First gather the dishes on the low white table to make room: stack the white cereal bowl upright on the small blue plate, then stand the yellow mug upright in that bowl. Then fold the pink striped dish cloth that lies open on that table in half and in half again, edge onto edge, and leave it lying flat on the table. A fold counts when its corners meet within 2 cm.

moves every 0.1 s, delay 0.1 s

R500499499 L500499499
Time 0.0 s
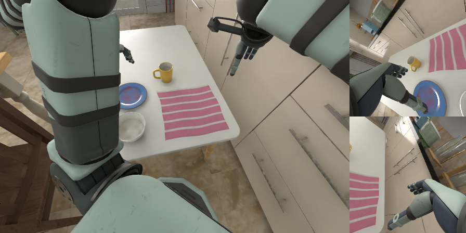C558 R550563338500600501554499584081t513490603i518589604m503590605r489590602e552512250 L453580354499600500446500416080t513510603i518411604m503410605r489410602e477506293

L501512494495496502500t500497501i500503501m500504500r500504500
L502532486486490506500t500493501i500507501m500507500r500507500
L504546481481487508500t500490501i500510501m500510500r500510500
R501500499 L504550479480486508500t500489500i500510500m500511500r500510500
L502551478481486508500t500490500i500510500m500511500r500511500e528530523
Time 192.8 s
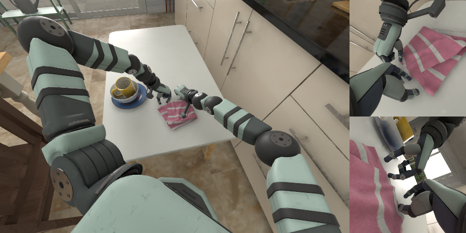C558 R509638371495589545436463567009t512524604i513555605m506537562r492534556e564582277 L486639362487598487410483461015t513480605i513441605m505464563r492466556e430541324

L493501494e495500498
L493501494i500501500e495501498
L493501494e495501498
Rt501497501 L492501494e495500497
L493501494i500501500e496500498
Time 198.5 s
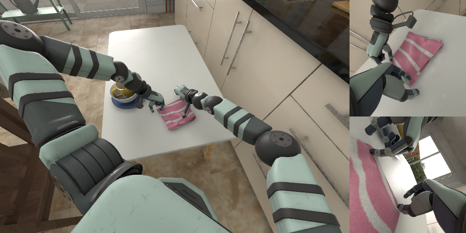C558 R509638371495589545436463567010t513523605i513555605m506537562r492534556e564582277 L478638348488598487409483461016t513480605i512439605m505464563r492466556e419539316

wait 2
L499499499i501504500
L498496499
L497492499i501504500
L497488500i500501500
L497484502i500499500
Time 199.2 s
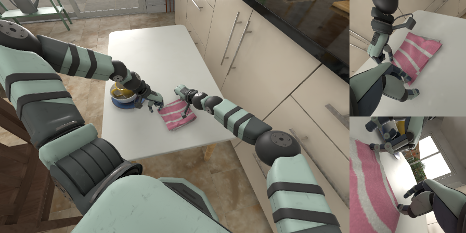C558 R509638371495589545436463567010t513523604i513555605m506537562r492534556e564582277 L478637348487598486409483461014t513480605i513443605m505464563r492466556e418538315

L496484502i499498500
L497490501e496498496
Rt501496501
hold
hold
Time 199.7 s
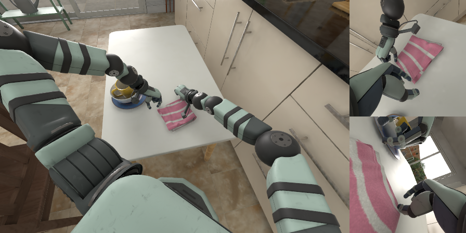C558 R509638371495589545436463567010t513523605i513555605m506537562r492534556e564582277 L476631349487598486409483461015t513480605i512442605m505464563r492466556e417536312

R501499499
R502496499t500496501
R505491501
R508485502
R511480502t500502499
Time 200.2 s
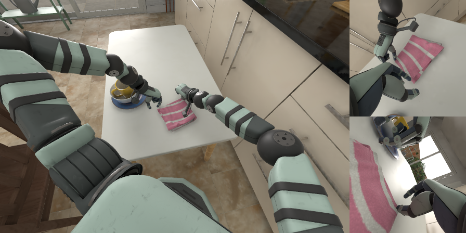C558 R510635371496589545436463567013t513520605i513555605m506537562r492534556e565580277 L476631349487598486409483461015t513480605i512442605m505464563r492466556e417536312

R512480502t500503499
R509487502t500503499
R503495500
hold
hold
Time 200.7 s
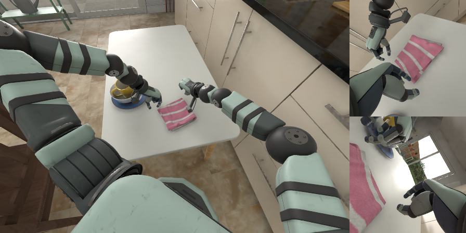C558 R514629372495589545436463567011t513523604i513555605m506537562r492534556e568576276 L476631349487598486409483461015t513480605i512442605m505464563r492466556e417536312

L508500483498504499500
L516501466495509499500
L518502460493511499500
L518502461492511498500
L518502461493511497500
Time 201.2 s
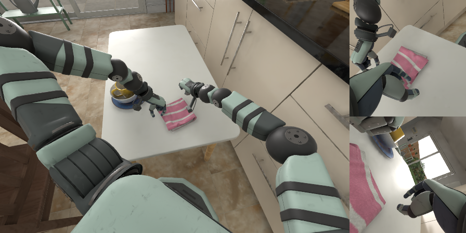C558 R514629372495589545436463567010t513523604i513555605m506537562r492534556e568576276 L484632333487597479404482477015t513480605i512442605m505464563r492466556e419535314

L517502464494510498500
L510501477496506499500
Le500504502
hold
hold
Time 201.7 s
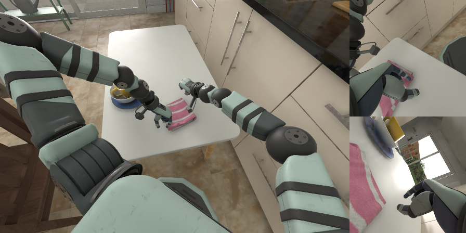C558 R514629372496589545436463567010t513523604i513555605m506537562r492534556e568576276 L488633323487596474402483488015t513480605i512442605m505464563r492466556e421536315

L502505499
L504510498
L503510498
L501508499
L500506499
